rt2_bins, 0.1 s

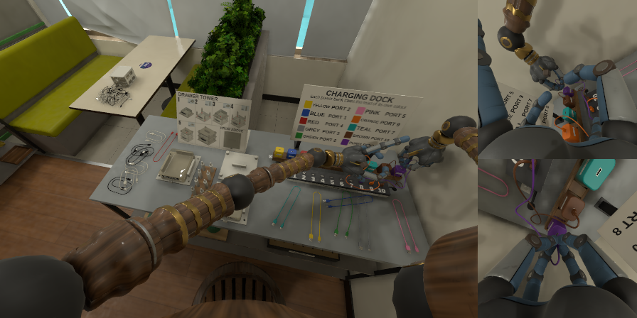R 627 -824 119, 10 -11 -99, 88 -46 14, 2, tips 0 -8 178, 10 1 179, -1 13 178, -15 -3 179. L 554 -610 239, -10 -99 0, -99 10 0, 40, tips 0 30 162, 146 0 157, 0 -30 163, -146 0 158. Base. Head 0 54. Camera 112 -8 885, 58 0 -81, 0 -100 0

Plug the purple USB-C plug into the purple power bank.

0 128 129 124 120 121 130 255 128 128 128 128 128 128 128 128 128 128 128 128 128 128 128 128 128 128 203 128 128 128 128 128 128 128 128 128 128 128 128 128 128 128 128 128
